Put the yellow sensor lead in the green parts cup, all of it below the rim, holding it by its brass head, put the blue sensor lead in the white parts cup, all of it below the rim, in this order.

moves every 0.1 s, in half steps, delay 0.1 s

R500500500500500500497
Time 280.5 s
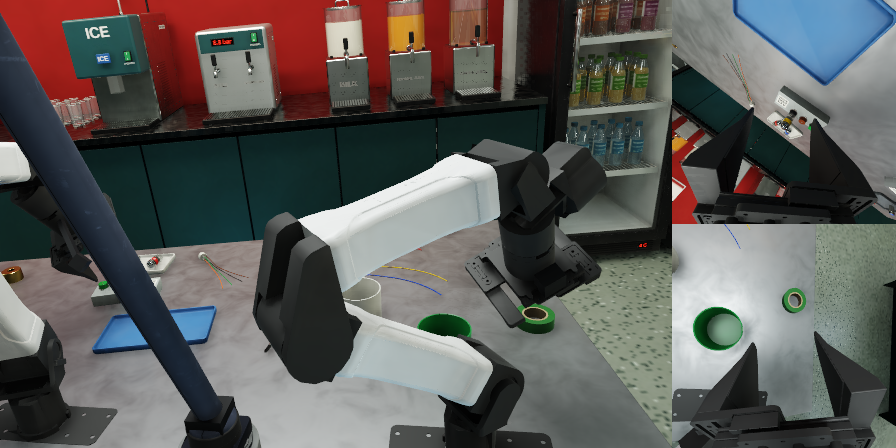C523 R554593413526583550590460520075 L389604466528581552410541484075

R497502506499492494500
R490504515495480487490
R478508538490458471500
R461516564483436455487
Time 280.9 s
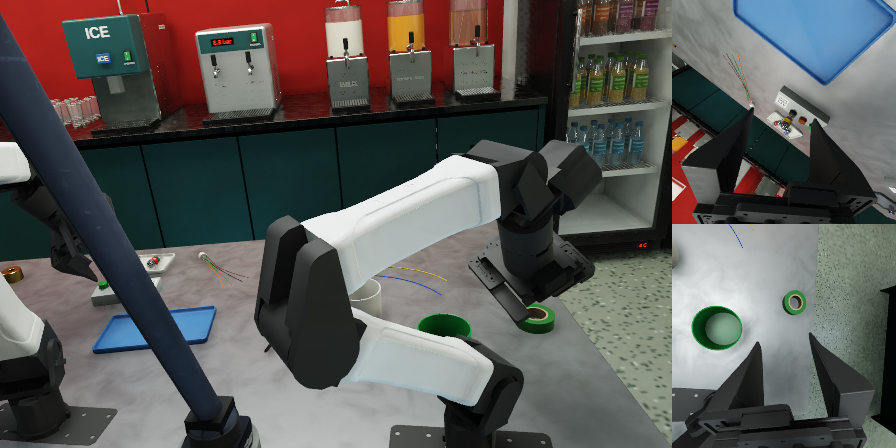C523 R553594416526582551584455530062 L389604466528581552410541484075

R447522591480422442500
R438526611479418436487
R429528623482426438500
R422530627485436444490
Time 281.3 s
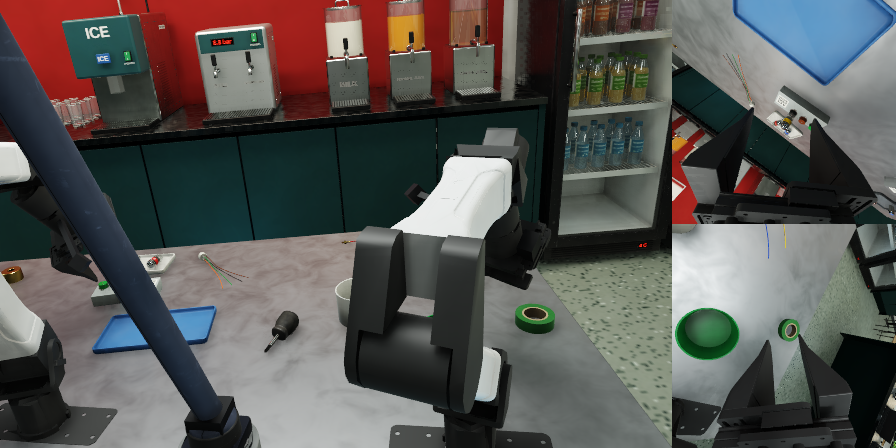C523 R544597433530579554542438566036 L389604466528581552410541484075

R419530627488448452500
R421528626486458457497
R420532628482466462500
R422530627478470462500
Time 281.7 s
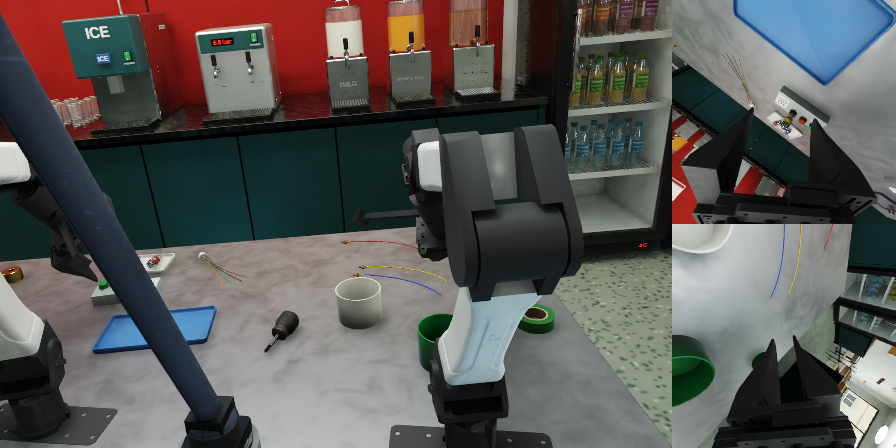C523 R530602454536574556506438578023 L389604466528581552410541484075

R422530627472474463500
R422532627465478465500
R421536626459480466500
R423538622457482467500
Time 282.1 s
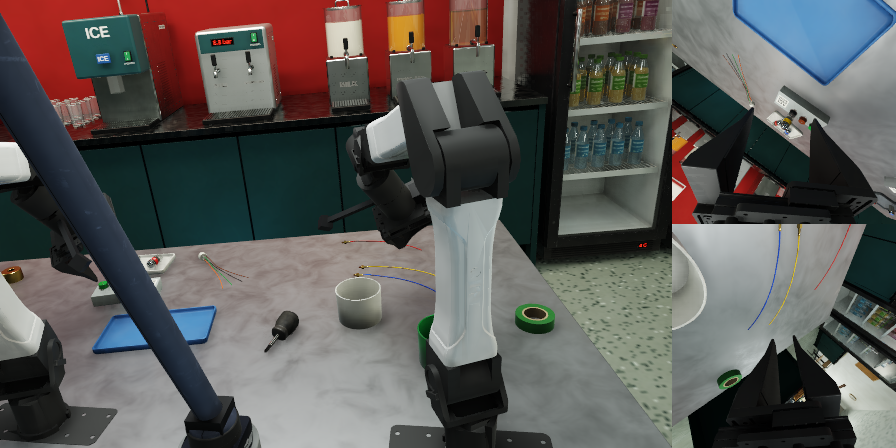C523 R517606477544575549484454587023 L389604466528581552410541484075

R426540615457482470500
R434538604460484475500
R449534579466488481500
R465528551475492485500
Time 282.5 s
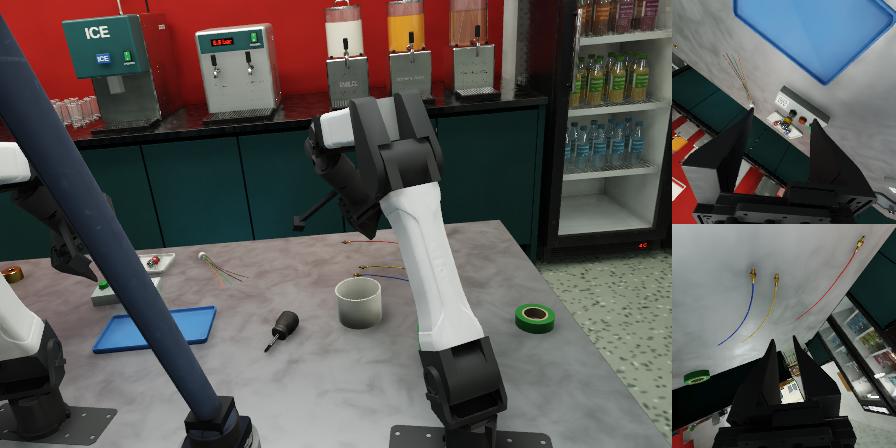C523 R506611496551578537470476592023 L389604466528581552410541484075

R480522526482496490500
R492514510
hold
hold
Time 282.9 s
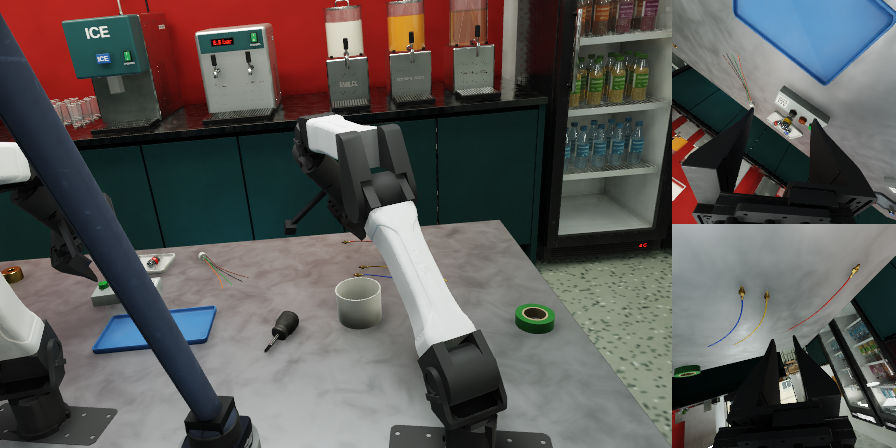C523 R504613499554578532468484593023 L389604466528581552410541484075

R497506499499498498500
R501530497497498499500
R501558495
R498580489496498500500
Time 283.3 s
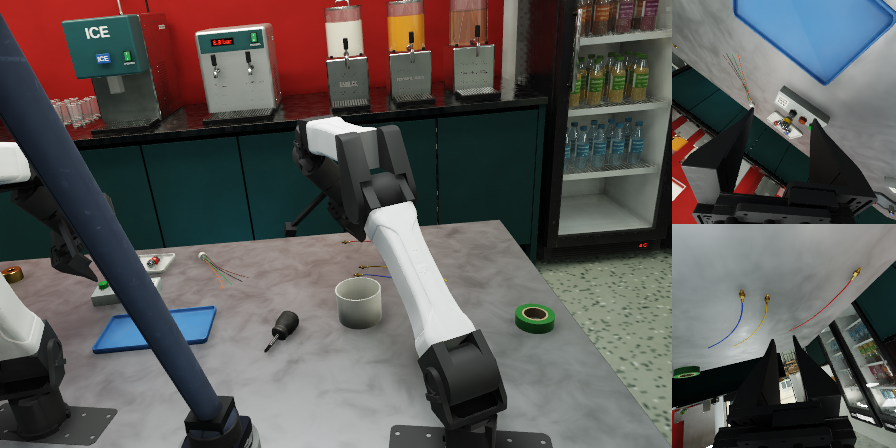C523 R503618499554578532468485593023 L389604466528581552410541484075

R502582492497498502500
R500570496
R496554498
R497528499
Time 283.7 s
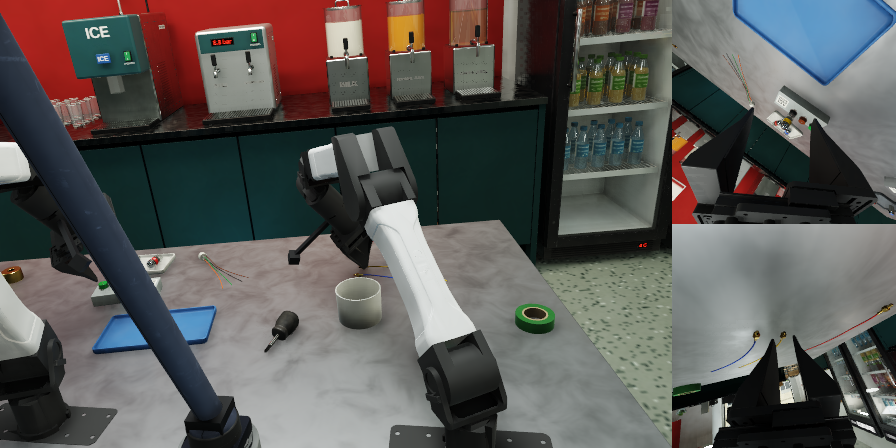C523 R503630498554578531467486593024 L389604466528581552410541484075

R500520500
R500520500499500505477
hold
hold
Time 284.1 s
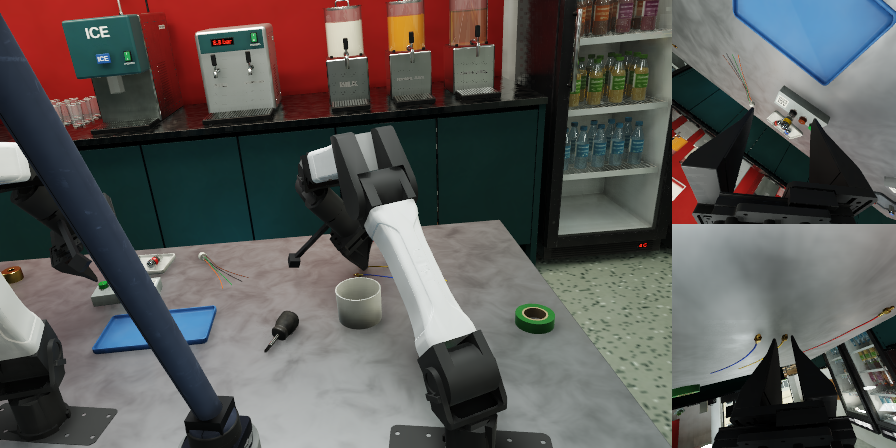C523 R504629498554578532466485593000 L389604466528581552410541484075

hold
hold
hold
hold
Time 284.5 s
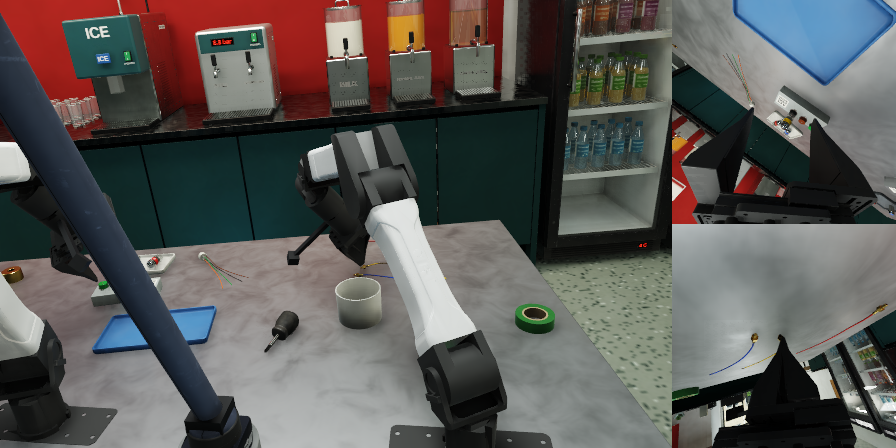C523 R503630498553578533466484593000 L389604466528581552410541484075

hold
R503520494496500500519
R503512494
R511508491
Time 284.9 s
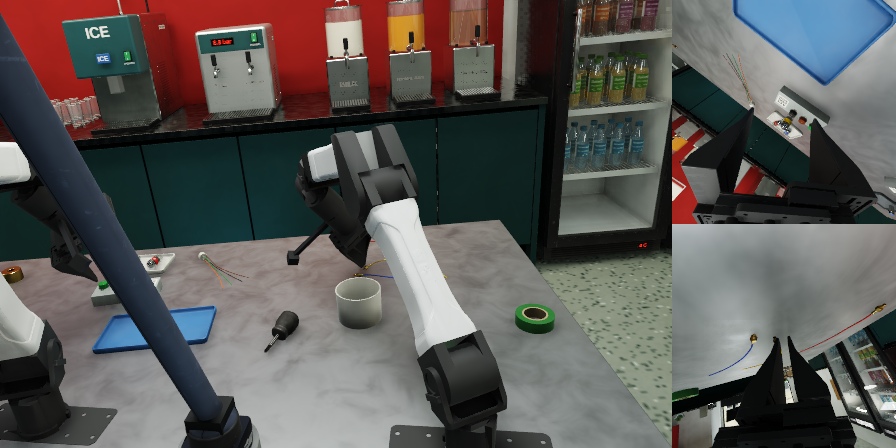C523 R503630499553578533466484593019 L389604466528581552410541484075

R517506493
R513510495
R509516495
R507520496
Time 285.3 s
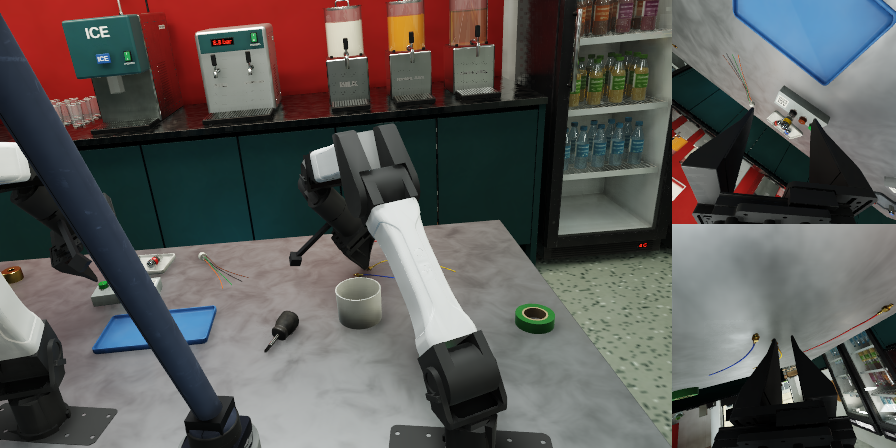C523 R504630498553579532466485593019 L389604466528581552410541484075

R507522496
hold
hold
R504504495
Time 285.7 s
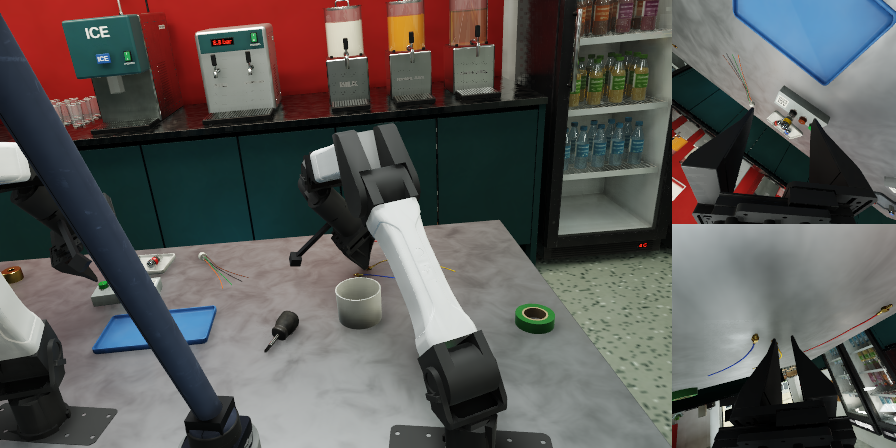C523 R504630498553579532466485593019 L389604466528581552410541484075

R501490497
R498474497
R496460500499502503505
R495454503
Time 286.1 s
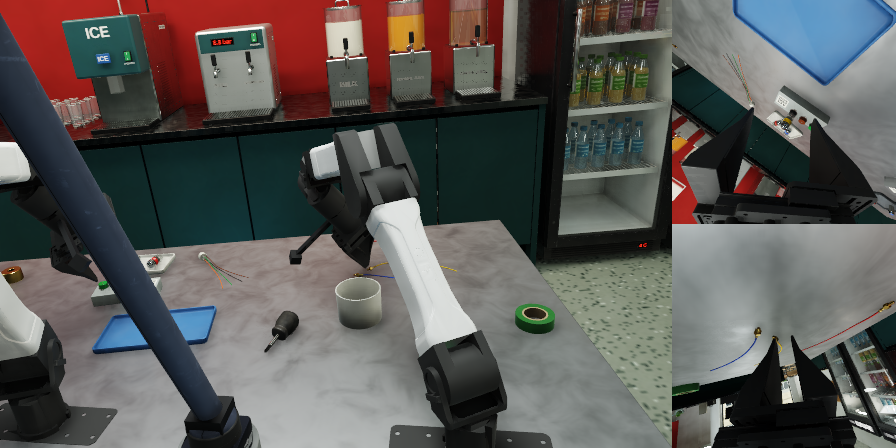C523 R504626498553579531466486593024 L389604466528581552410541484075

R493458500
R495470499
hold
hold
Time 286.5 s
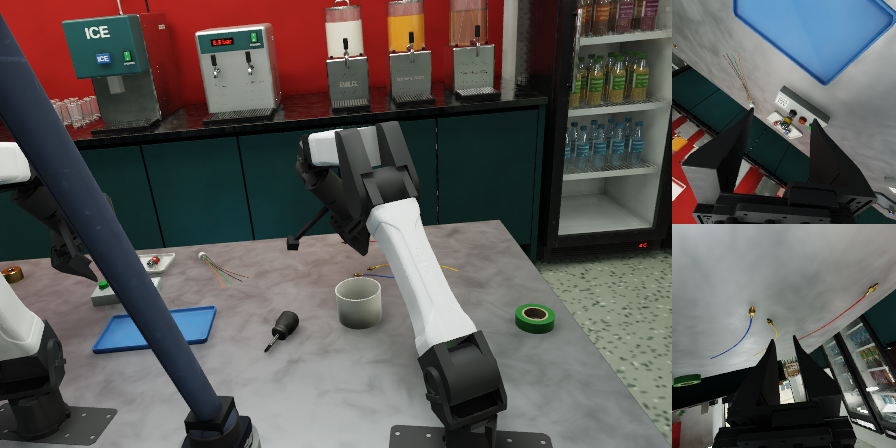C523 R504621498553579531467485593024 L389604466528581552410541484075

hold
R510510494495490499500
R524520490491482496500
R529534486488478495500
R531540489491480496500
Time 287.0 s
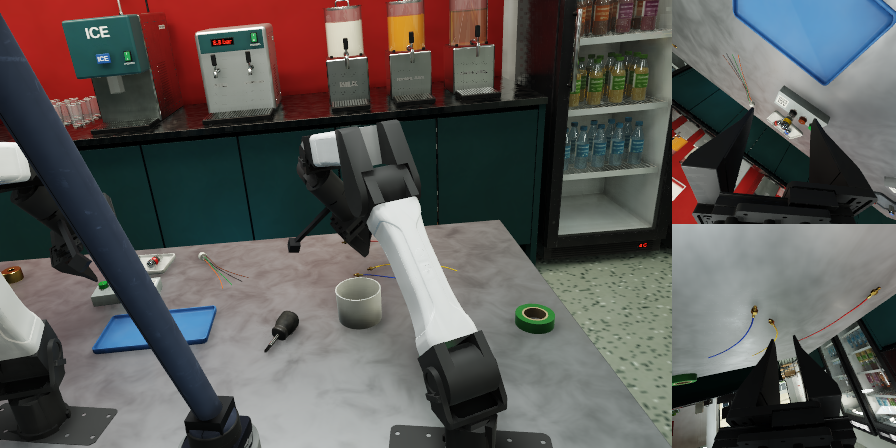C523 R506624497552579532461489591024 L389604466528581552410541484075

R522546494
R512546497
R504532500500498500500
hold
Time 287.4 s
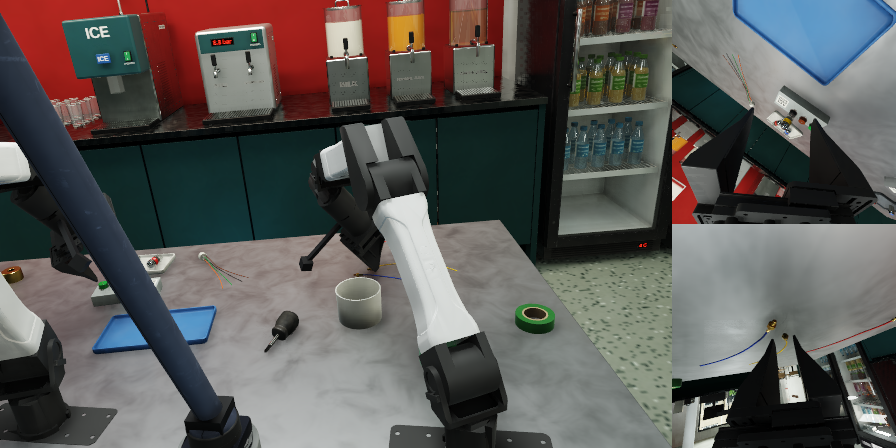C523 R509631496551579533454493589024 L389604466528581552410541484075

hold
R502520499501500502476
hold
hold
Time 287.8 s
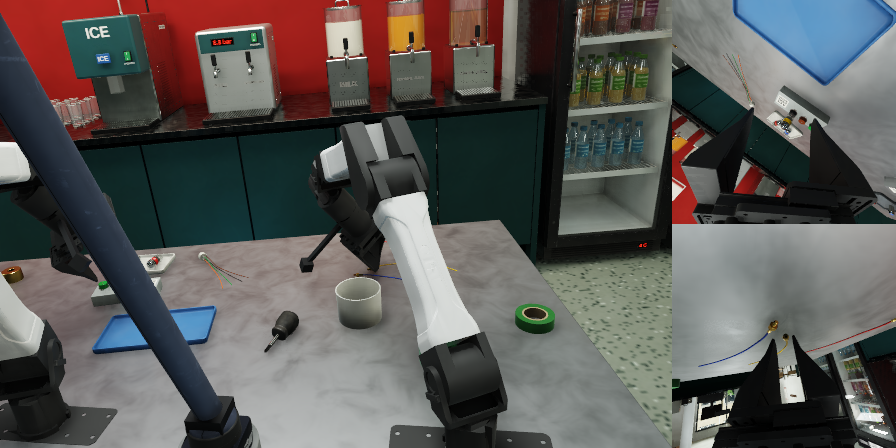C523 R509631495551579533453493588007 L389604466528581552410541484075

hold
hold
R500520500
hold
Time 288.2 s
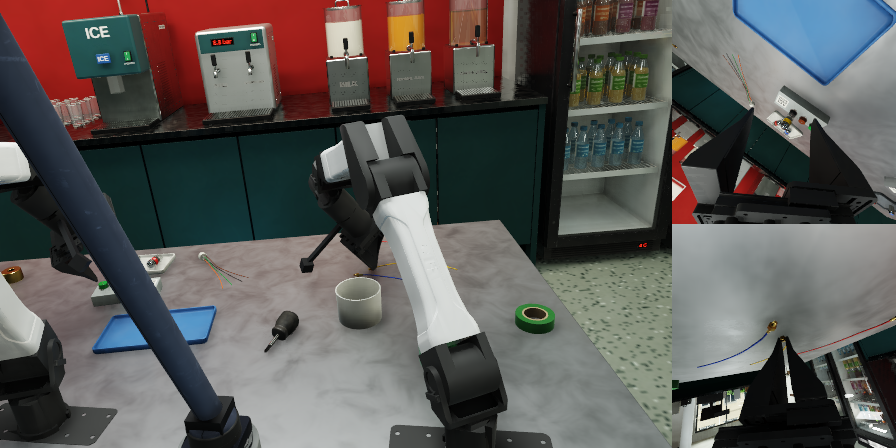C523 R509631496551579534453492588007 L389604466528581552410541484075

hold
R502510499
R502498499
R501476497499502503500
R499450491503502505500
R501426474511502510500
R503408454521502516500
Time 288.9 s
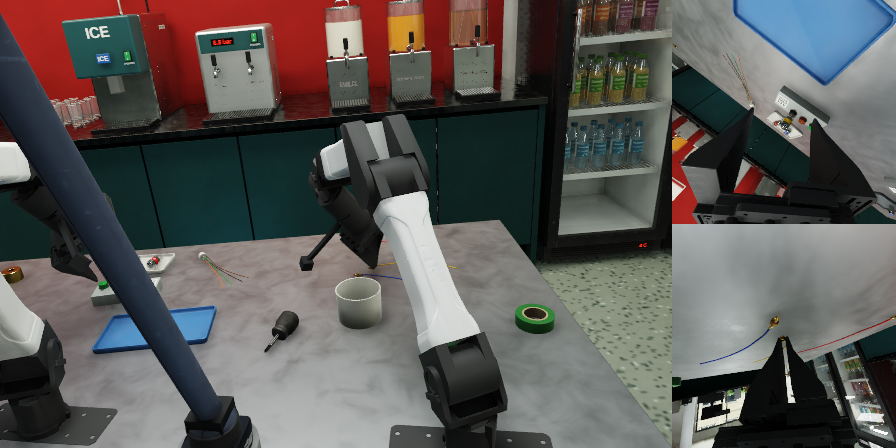C523 R509627494550580533454492588007 L389604466528581552410541484075

R508406423532502523500
R513414400538502529500
R511426380541500534500
R507436373540498537500
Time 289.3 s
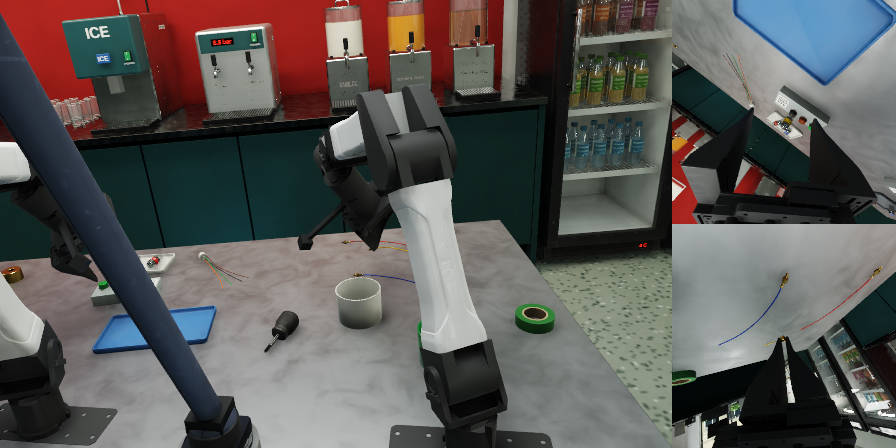C523 R510611482540578548457469585007 L389604466528581552410541484075

R506440371539496539500
R503438371538494540500
R503436371536494541500
R505436370533492541500
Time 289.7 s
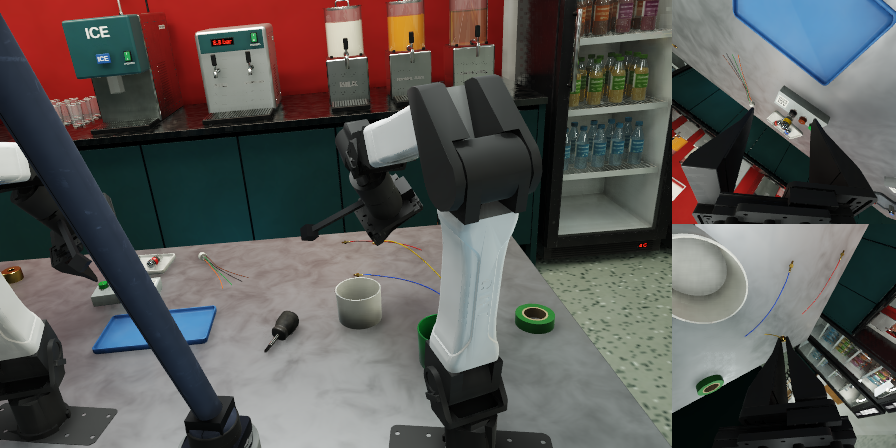C523 R511597458519570569467438572007 L389604466528581552410541484075

R506436371528492539500
R508438372522492538500
R509438374509494534500
R511440373498496532500
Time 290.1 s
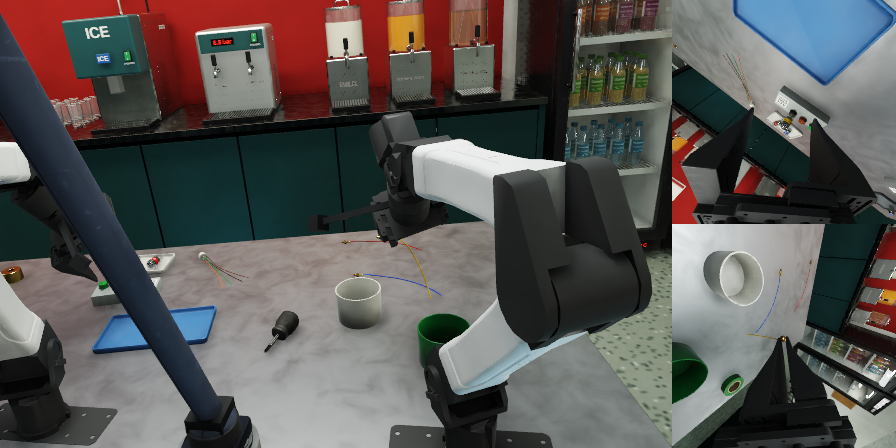C523 R512586440502561579479423560007 L389604466528581552410541484075

R508446379487500529500
R506446388484504528500
R502454413486506524500
R501468439488508519500
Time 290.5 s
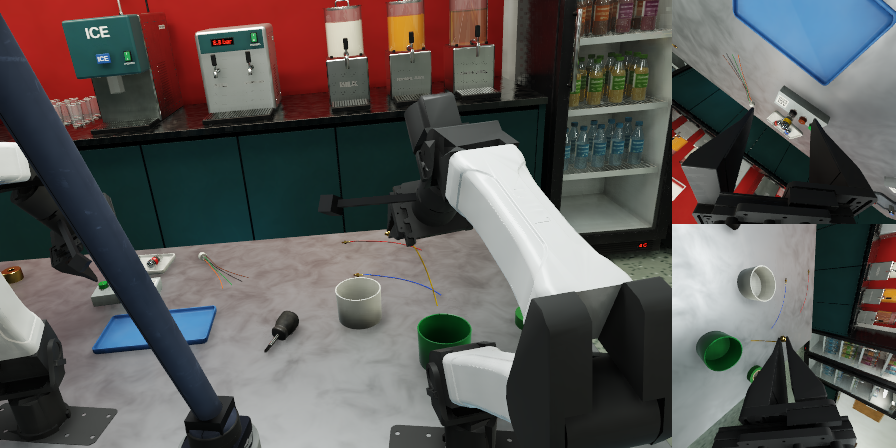C523 R514577420492565575492424565007 L389604466528581552410541484075

R500484468
R500490484
hold
hold
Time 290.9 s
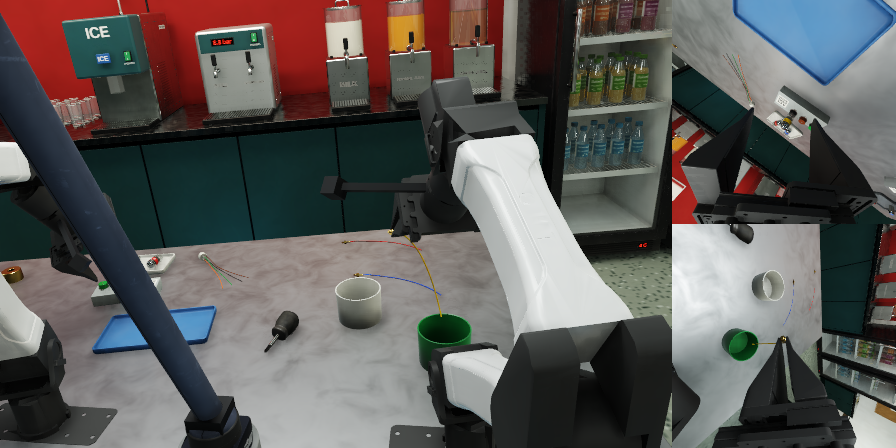C523 R514574415490569572497427569007 L389604466528581552410541484075

hold
hold
hold
R503524485489496502500
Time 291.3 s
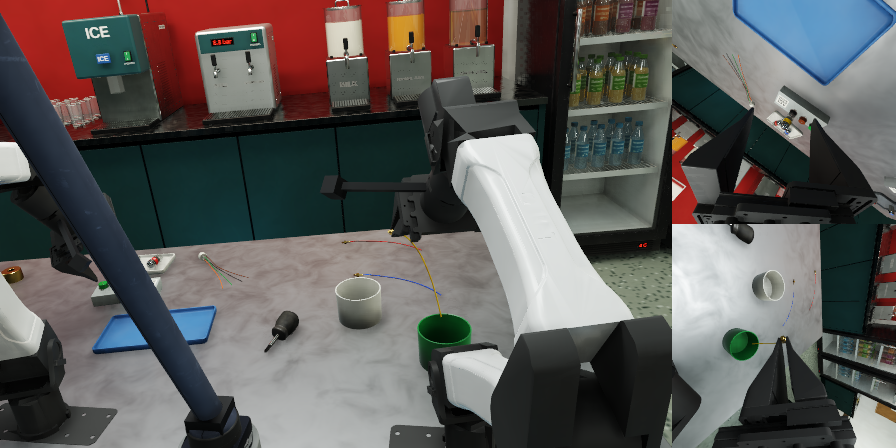C523 R514574415490569572498427569007 L389604466528581552410541484075

R502550471480492502500
R497570460480494502500
R489574458487492501500
R492572463488484491500
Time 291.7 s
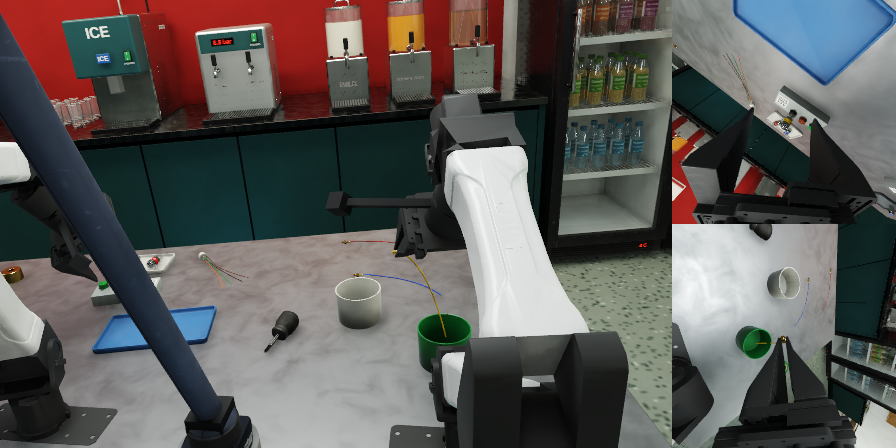C523 R513584409487575565495434575007 L389604466528581552410541484075

R503570473481472479500
R519568484470450464500
R532566491460430456500
R540570493452416454500
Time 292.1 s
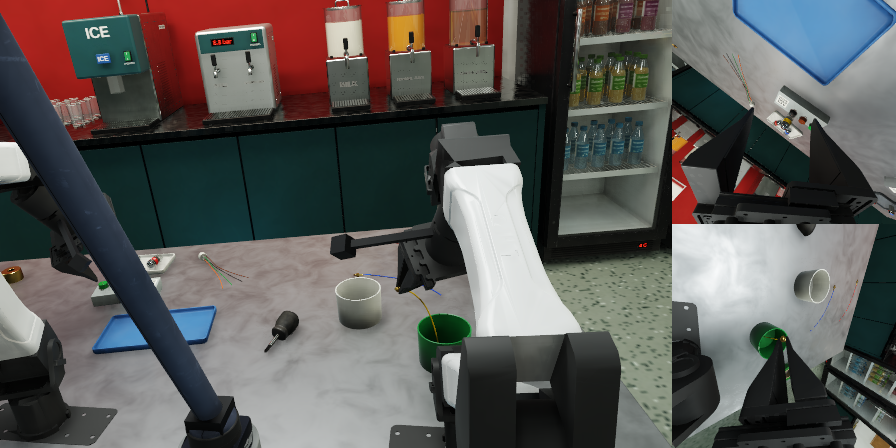C523 R516595406488586550466449579007 L389604466528581552410541484075

R542568492450408458500
R544568492450406462500
R546566496448404468500
R538558501453400475500
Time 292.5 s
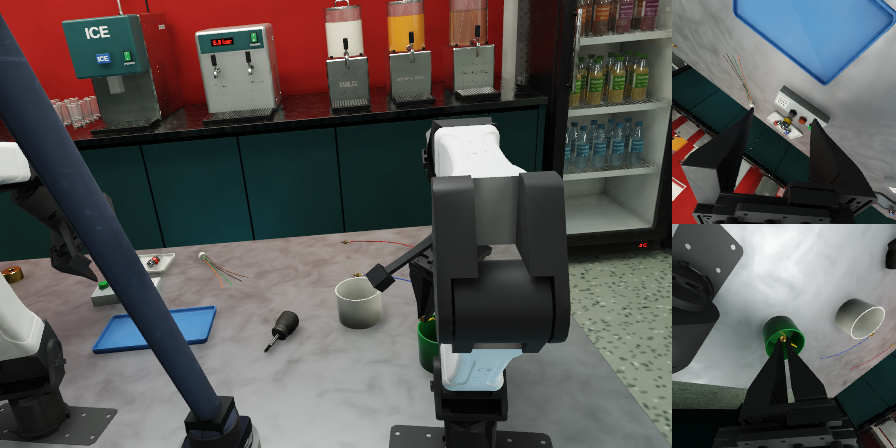C523 R523607405492598516419484556007 L389604466528581552410541484075

R530546508456398480500
R519526517461396486500
R513510522464394491500
R508500525464394494500
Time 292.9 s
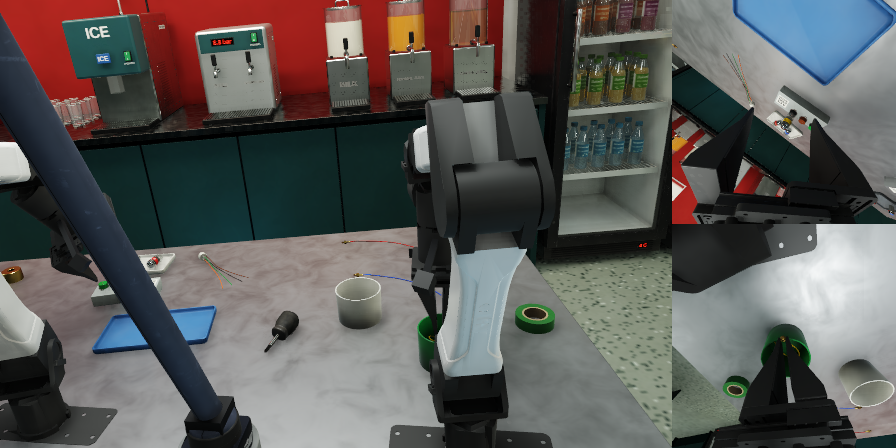C523 R527613407501599489400501500007 L389604466528581552410541484075

R505500525463396496500
R506506522475406501500
R510514522490420506500
R515522521514440515500
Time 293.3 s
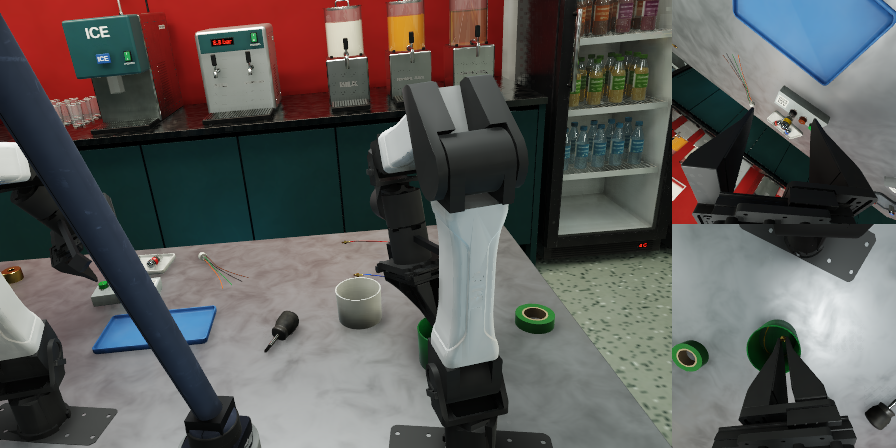C523 R528614411511597477415497447007 L389604466528581552410541484075

R518536522531456521500
R518544519540464528500
R518546519541470530500
R517540518533474525500
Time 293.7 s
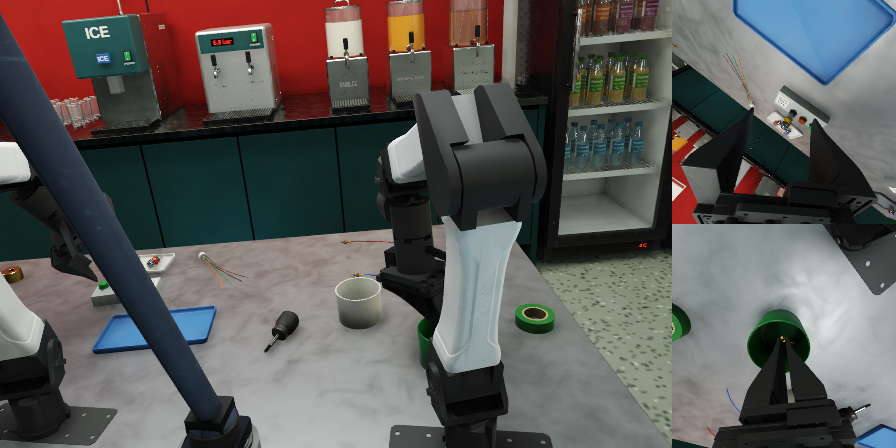C523 R531620414500600498430498428007 L389604466528581552410541484075

R514530512523480519500
R510518508514488512500
hold
hold
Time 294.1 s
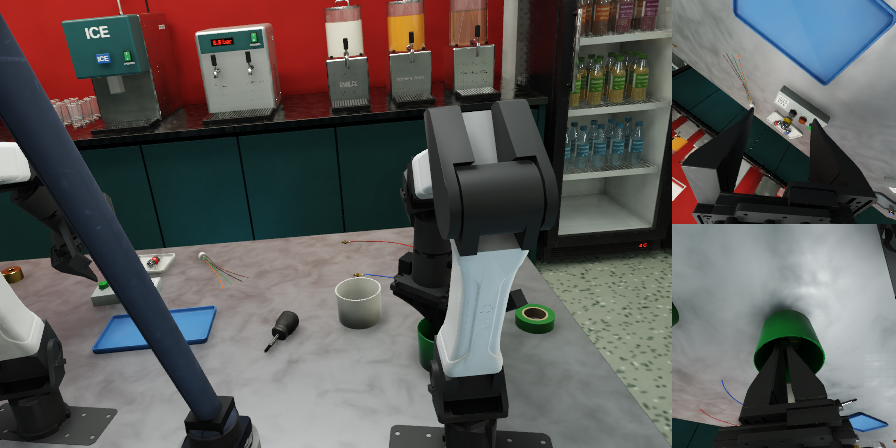C523 R533624416491599508437500422007 L389604466528581552410541484075

hold
R498500501501498502510
hold
hold
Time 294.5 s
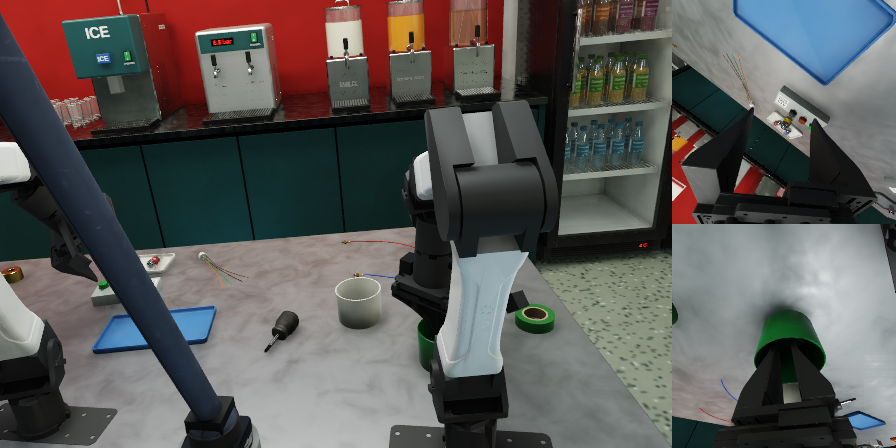C523 R533624416491599508438500422017 L389604466528581552410541484075

hold
hold
R500498500
R500492500
R500476500
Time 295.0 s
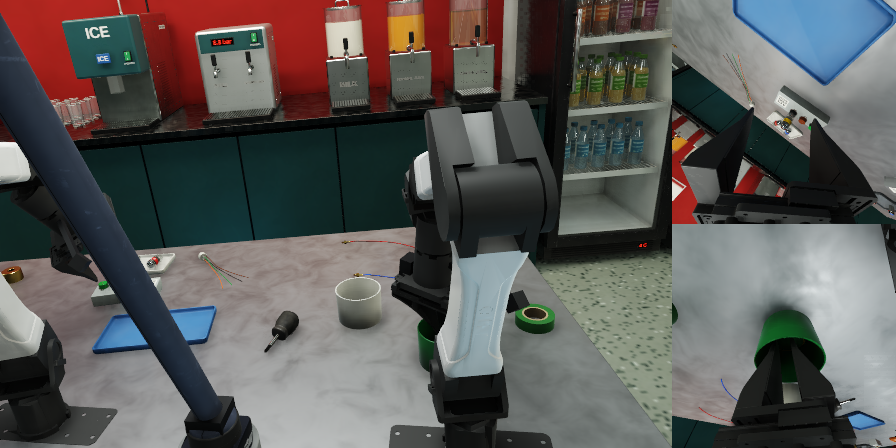C523 R533624416491599508438500422017 L389604466528581552410541484075

R500456500
R501436502
R499428503503502501500
R496444509504504500500
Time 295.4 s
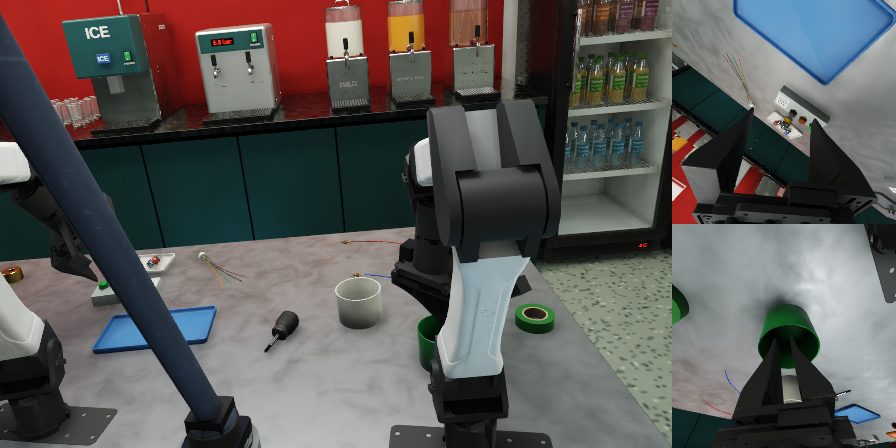C523 R534615416491599508438501422017 L389604466528581552410541484075

R491468519510510497500
R486484539520522491500
R476486558530534487503
R469484581545548485500
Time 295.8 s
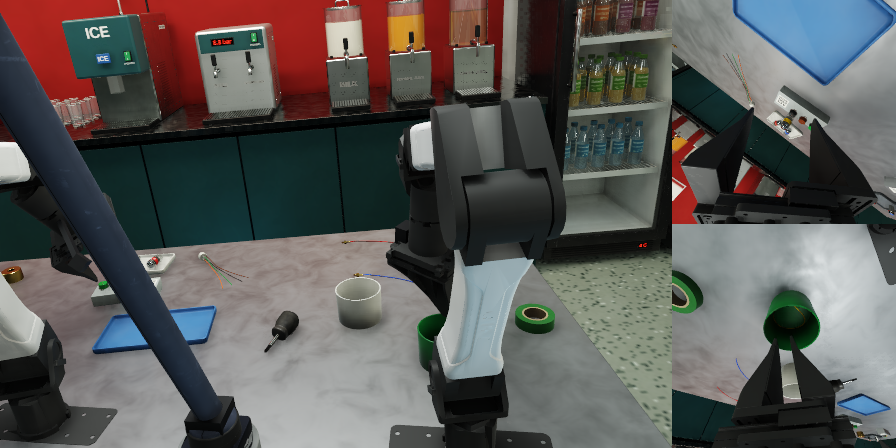C523 R532611421496598517430510429019 L389604466528581552410541484075

R464480593556558485500
R462480601564568490500
R460482602571574498503
R461484599572580509500
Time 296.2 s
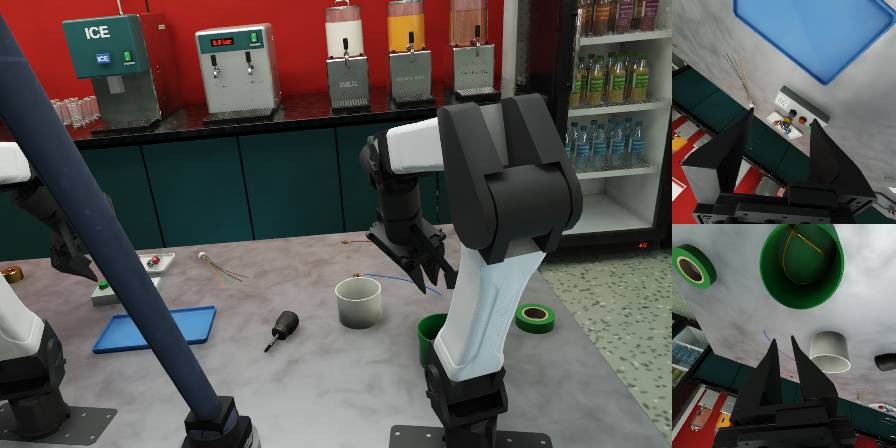C523 R525608437515586548411534468023 L389604466528581552410541484075

R461486595574582519500
R459490596568582529500
R459498596559580537500
R456514595539578542500
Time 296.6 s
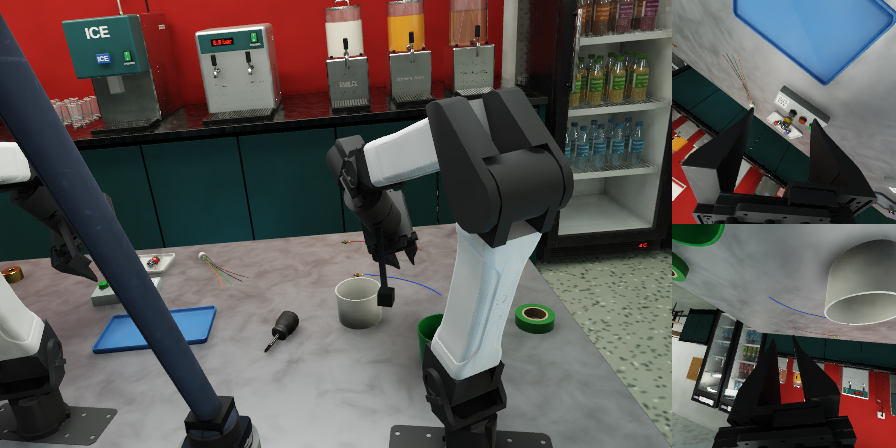C523 R519606453533566567406521526023 L389604466528581552410541484075

R456522598523578542500
R451530603508578542500
R450538601500578539500
R456544598495580535500
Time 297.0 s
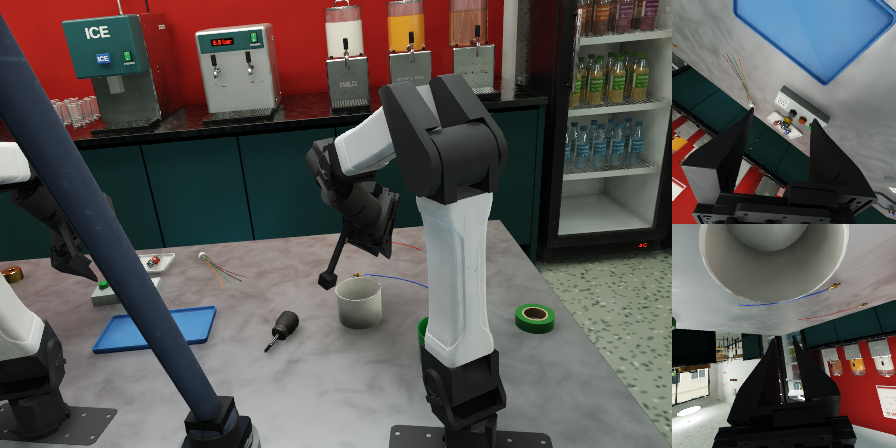C523 R510610470545570556425495566023 L389604466528581552410541484075

R458546594492580530500
R462544585493576523500
R464540572494570517500
R475534552495554512500
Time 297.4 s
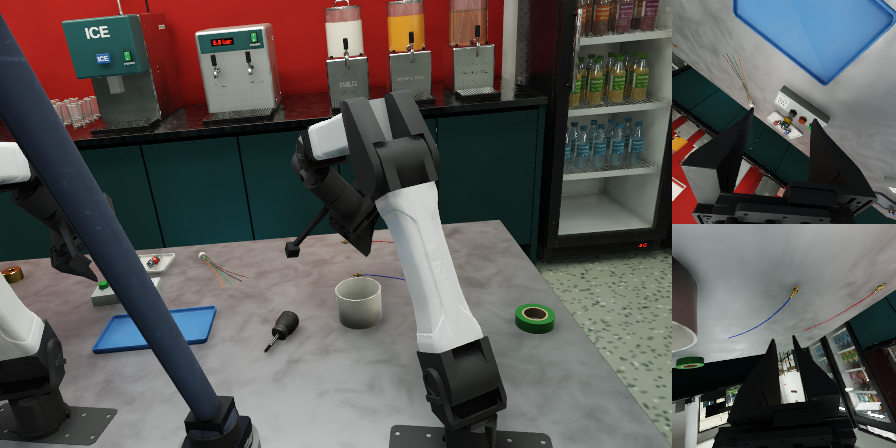C523 R503616486552579532463488592023 L389604466528581552410541484075

R485526534497538506500
R494516517498520504500
hold
hold
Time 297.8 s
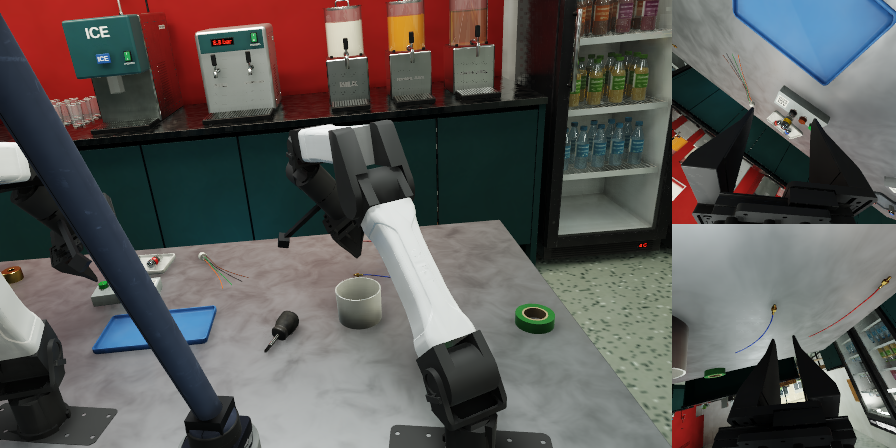C523 R501619491554581523478487597023 L389604466528581552410541484075

hold
R504524495499504503500
R506544494498506504500
R508560490
R507556496498504504500
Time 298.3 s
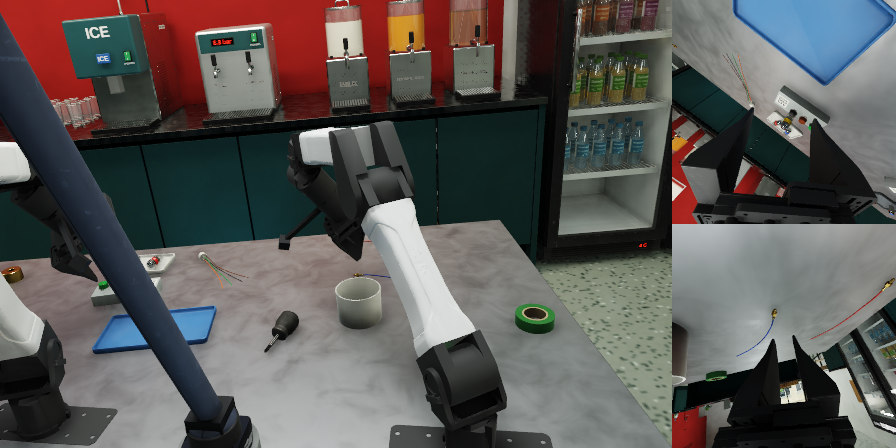C523 R501624490554582521480488597023 L389604466528581552410541484075

R504550500500502504500
R501540502
R500530500
R502520499
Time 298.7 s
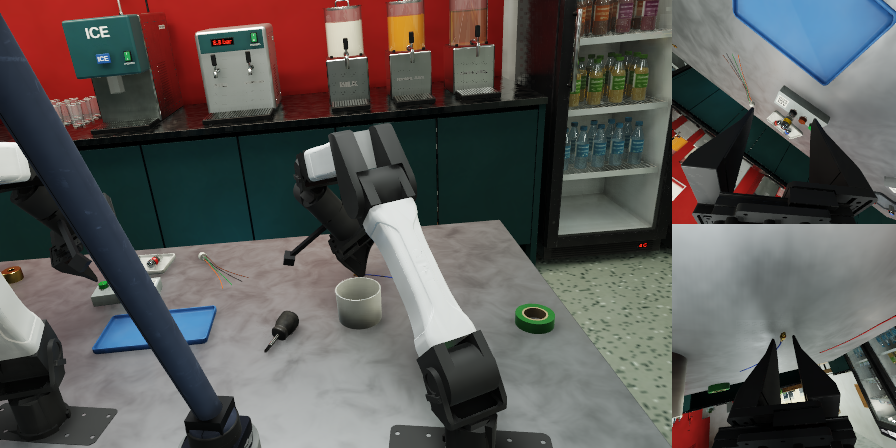C523 R502631490553582521481488597023 L389604466528581552410541484075

hold
hold
R495508499
R491500496
R492508495
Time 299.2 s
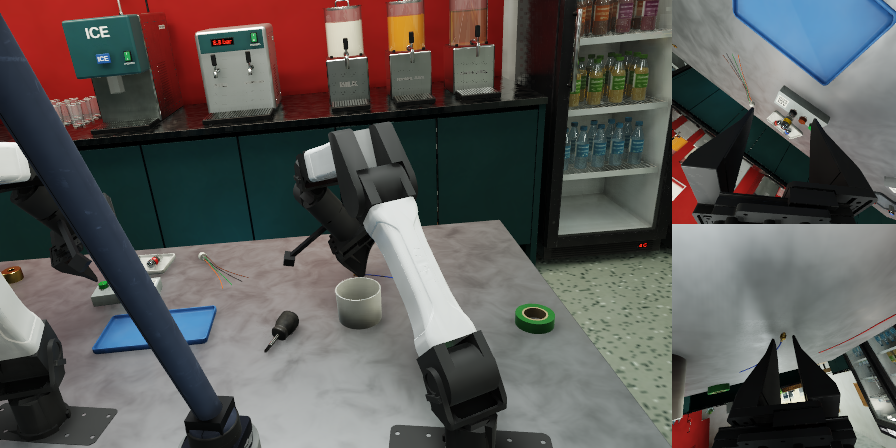C523 R502630490553582521481487597023 L389604466528581552410541484075

R494522497
R494526497
hold
hold
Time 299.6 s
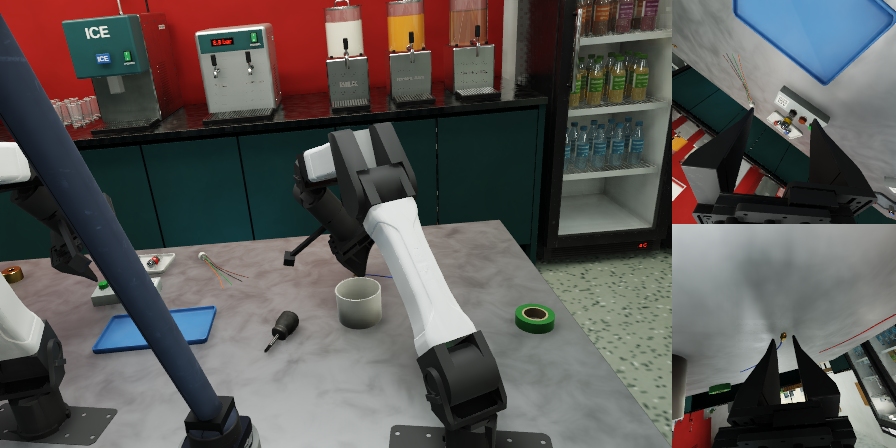C523 R501631490553582521481487597023 L389604466528581552410541484075

R495526496
R494532497
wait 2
R488512495
R484498496
R485508495
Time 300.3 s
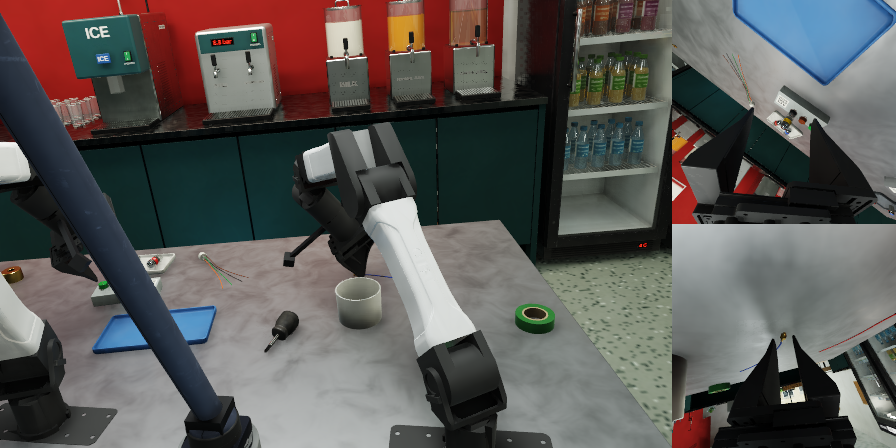C523 R501630489554582521481487597023 L389604466528581552410541484075

R487520498
R491524501
hold
R492520498499500503477
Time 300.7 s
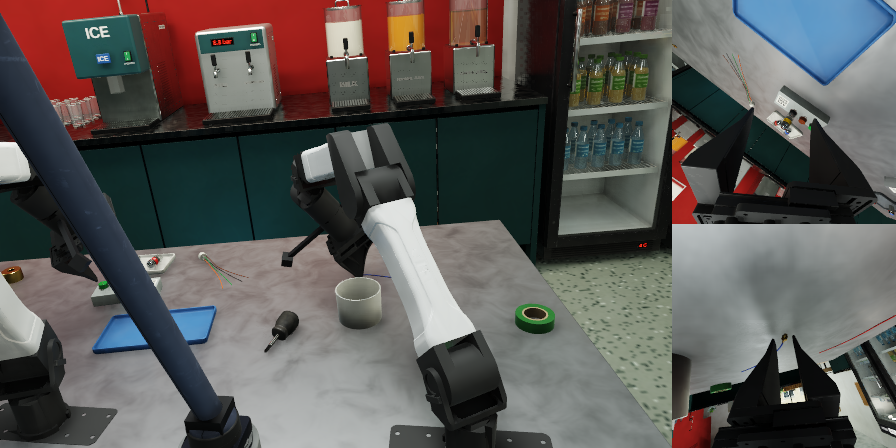C523 R500631489553582521481487597023 L389604466528581552410541484075

hold
hold
hold
hold
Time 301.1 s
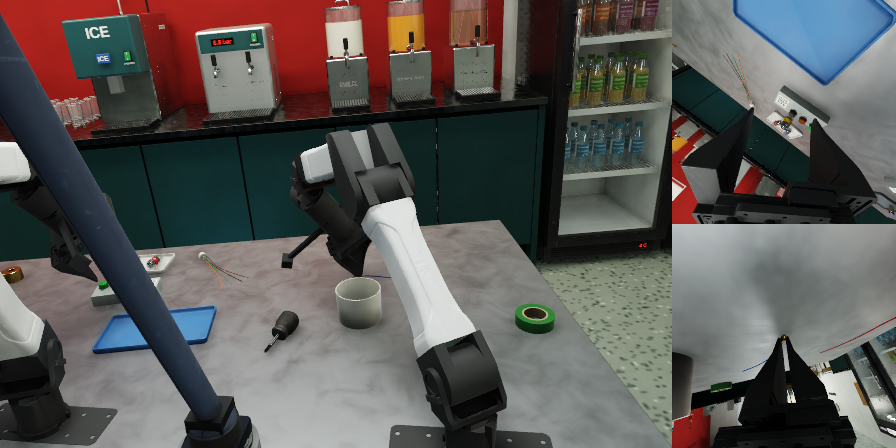C523 R501631489554582521481488597007 L389604466528581552410541484075

hold
R491510505
R493498504
R491474501
R487448494504498507500
R485418483514496515500
R478392471524492525500
